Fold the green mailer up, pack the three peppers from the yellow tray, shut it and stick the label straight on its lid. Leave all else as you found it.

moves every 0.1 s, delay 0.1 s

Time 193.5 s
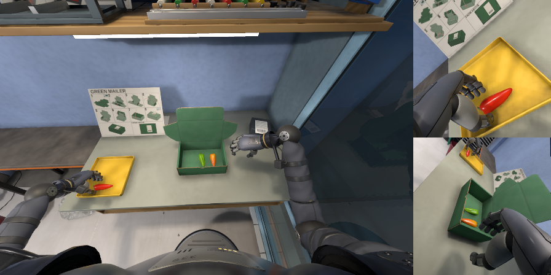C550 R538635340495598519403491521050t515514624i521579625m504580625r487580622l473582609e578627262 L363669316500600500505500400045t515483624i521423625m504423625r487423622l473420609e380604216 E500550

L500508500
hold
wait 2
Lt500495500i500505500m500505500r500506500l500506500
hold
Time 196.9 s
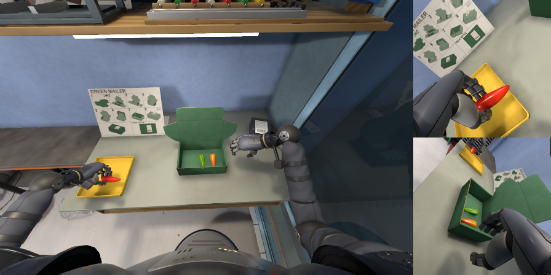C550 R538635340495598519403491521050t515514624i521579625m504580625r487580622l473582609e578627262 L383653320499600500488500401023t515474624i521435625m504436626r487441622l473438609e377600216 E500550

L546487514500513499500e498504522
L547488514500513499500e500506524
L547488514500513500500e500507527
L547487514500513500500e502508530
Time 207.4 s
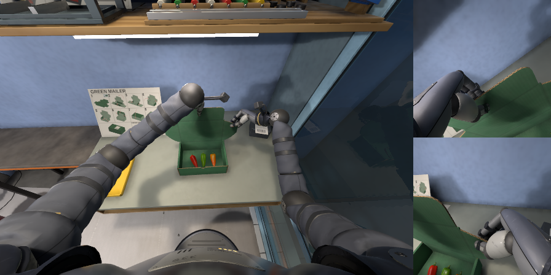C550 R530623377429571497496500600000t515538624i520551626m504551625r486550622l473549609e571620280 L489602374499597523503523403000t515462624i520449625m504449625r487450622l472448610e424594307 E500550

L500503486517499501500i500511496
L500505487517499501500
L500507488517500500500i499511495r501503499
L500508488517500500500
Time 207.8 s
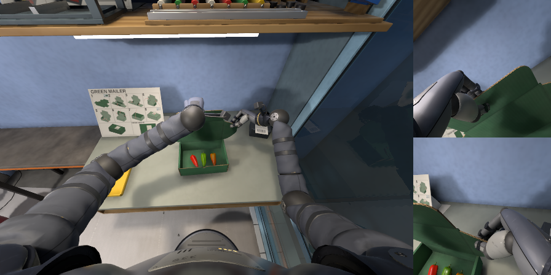C550 R530623377429571497495500600000t514538624i520550626m504551625r486551622l473549609e571620281 L489602370498588547503547412000t516462624i521449625m503450625r487450622l472448609e418600302 E500550

L500511489517499501500
L499513490517499501500e491513486
Ri500489495r502494497 L499515491517499500500e491512485
L499517492516499500500e492513484
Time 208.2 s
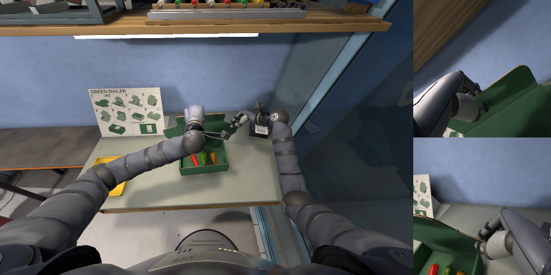C550 R529623377429571497495500600000t514538624i520550625m504552625r486552623l473549609e570621281 L490604366498573568502568427000t516461624i521448625m503449625r488449622l472447610e414605296 E500550

L498519494516499500500e494513484
L498521495516499501500t501480492i499513494r500504498e496513485
L498523497516499501500e497512486
L498523498516499500500e499511488
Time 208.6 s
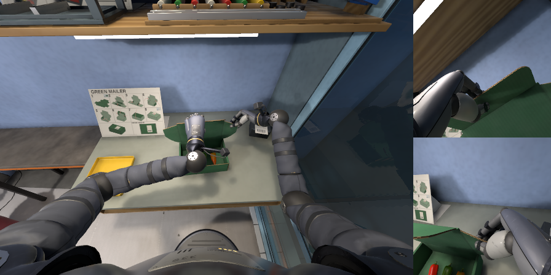C550 R529623377429571497496500600000t515538624i520551626m504552625r487551622l473549609e570621281 L490608363497554584502584446000t515461624i520448625m503449625r487449622l473449609e413610291 E500550

L498521499516499500500t502479491i500512495l499500500
L498519500516500500500
L498519500516500501500
L499519501517499501500
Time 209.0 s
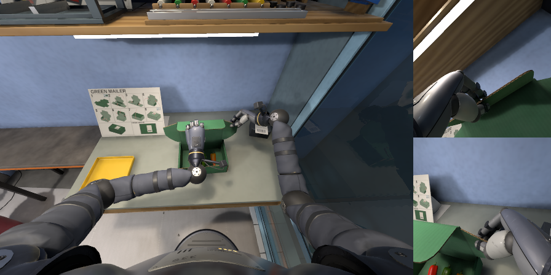C550 R530623377429571497496500600000t515539624i520552626m504552625r487550622l473549609e571620281 L490613362496532595501595468000t516462624i522449625m503449625r487449622l472449609e414613287 E500550

L499518502517499500500
L499515502512500500500
L499510503505500500500
L499506502500500500500
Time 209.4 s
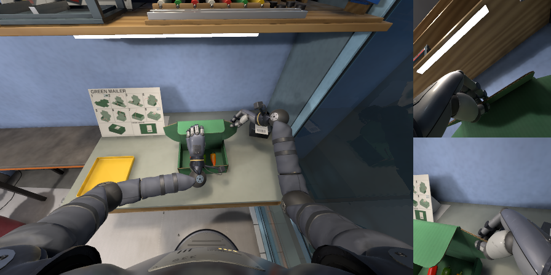C550 R530623377429571497496500600000t515539624i520552626m504552625r487550622l473549609e571620281 L490616363496513599501599487000t516462624i522449625m503448625r487449622l472449609e417615286 E500550

L499505502
hold
hold
L499500502492500499500
L499495502485500499500e491495501
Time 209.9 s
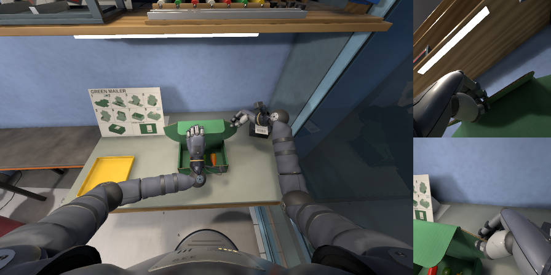C550 R530623377429571497496500600000t515539624i520552626m504552625r487550622l473549609e571620281 L490616363496513599500599487000t516462624i522449625m503448625r487449622l472449609e417615286 E500550

L499492502482500499500
Rt502522491i500487495m500497499r501496498 L499490503482500499500
L499490503482500499500
L499490504482500499500
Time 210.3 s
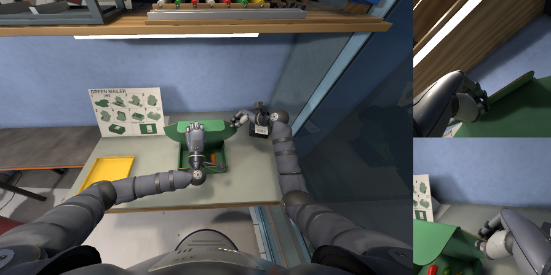C550 R530623377429571497496500600000t515539624i521552626m504552625r487550622l473549609e571620281 L490613363497537593502593463000t516462624i522449625m503449625r487449622l472449609e413613287 E500550

L500491504483499500500
L500492504486500500500t502483494i498508497m501505498r501503499l501501500
L500495503492500499500t501494498i499503499m500502499r500501500l501500500
Lt500501500i500499500m500499500r500499500l500499500
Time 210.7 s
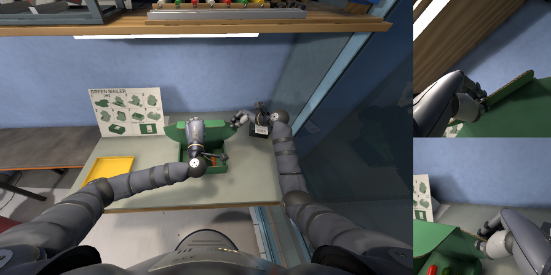C550 R530623377429571497496500600000t515539624i521551626m504552625r487550622l473549609e571620281 L489609364497556583502583444000t516462624i522449625m503449625r487449622l473449609e413611289 E500550

Lt500502500i501498500m500498500r500498500l499497500
Lt500503500i501496500m500496500r500496500l499496500
Lt500503500i501496500m500495500r500495500l499495500
Lt500511500i501485500m500485500r500485499l500485500
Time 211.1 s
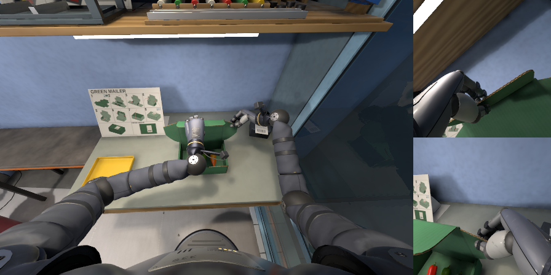C550 R530623377429571497496500600000t515539624i521551626m504552625r487550622l473549609e571620281 L489609364497557582503582443005t516465624i522446625m503445625r487446622l472446609e413611289 E500550

Lt500508500i500484500r500486500
Li499486499m501492500r500491500
Li498497500l500496500
L500498497t500502500i498500500m501498500r501498500l500496500e498498502
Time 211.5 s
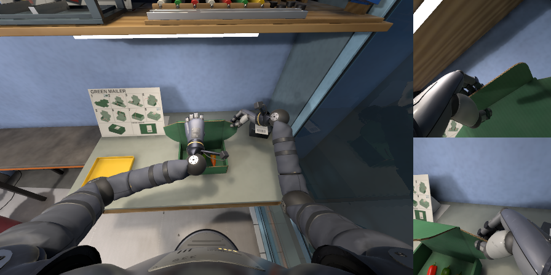C550 R530623377429571497496500600000t515539624i521551626m504552625r487550622l473549609e571620280 L489609364497557582503582443028t516474624i522429625m504432625r487432622l472432609e413611289 E500550

L501491481e497500499
L498485468499501500500t499504500i500499500m500497500r500496500l500496500e493502494
L479489475495503497500e473495488
L459497492492506494500e450484483
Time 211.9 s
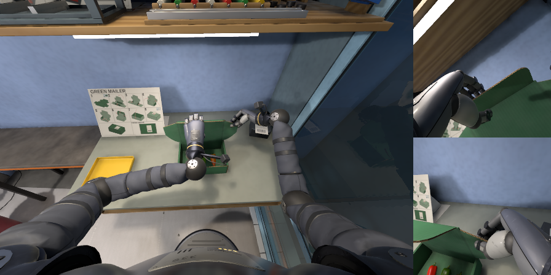C550 R530623377429571497496500600000t515538624i521551626m504552625r487551622l473549609e571620280 L489606357497557582502582443031t515476624i521429625m504430625r488430622l472428609e412611288 E500550

L447501502490507493500e439474478
L446502503490508493500e439466474
L448501502490508492500e442460470
L452501502489507491500e449457469
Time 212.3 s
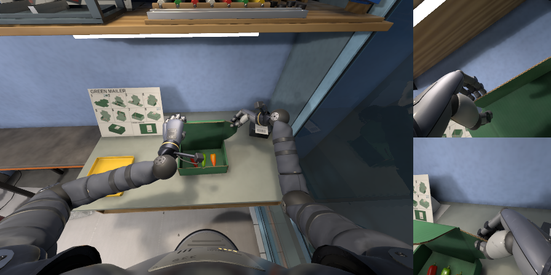C550 R530623377429571497496500600000t515539624i521551626m504552625r487550622l473549609e571620280 L468606355513568572503572431034t515478624i521429625m504428625r487428622l472426609e383596275 E500550

L460501503488507491500
L467501506488507490500
L474502507488506489500
L478503508488506489500
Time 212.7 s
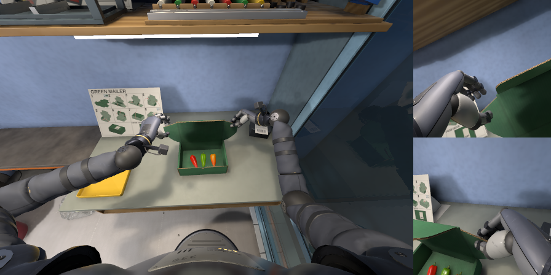C550 R530623377429571497496500600000t515539624i521551626m504552625r487550622l473549609e571620281 L452607356530577557505558419034t515478624i521429625m504429625r487428622l472426609e369581266 E500550

L482503508488506489500
L483503508487505489500
L484504508487505489500
L486503509487505489500
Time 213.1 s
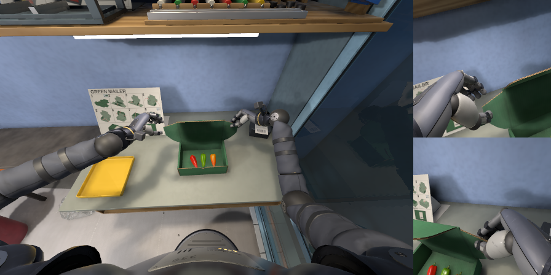C550 R530623377429571497496500600000t515539624i521551626m504552625r487550622l473549609e571620281 L445609359547579539506541409034t515478624i521429625m504429625r487428622l472426609e365572263 E500550

L487503512487504489500
L489503514487504490500e501480514
L491504517487503491500e504480520
L494503519486502492500e506486521
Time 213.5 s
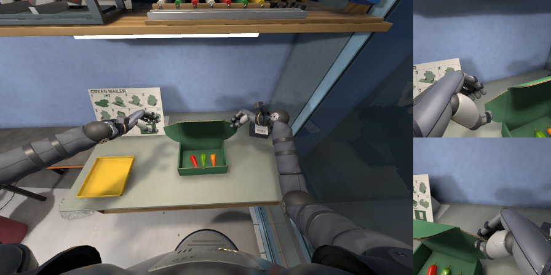C550 R530623377429571497496500600000t515539624i521551626m504552625r487550622l473549609e571620281 L440610364561576520504522403034t515478624i521429625m504429625r487428622l472426609e365564268 E500550

L497503522486501492500e510496524
L498503524485501492500
L500502517489501494500
L501501507
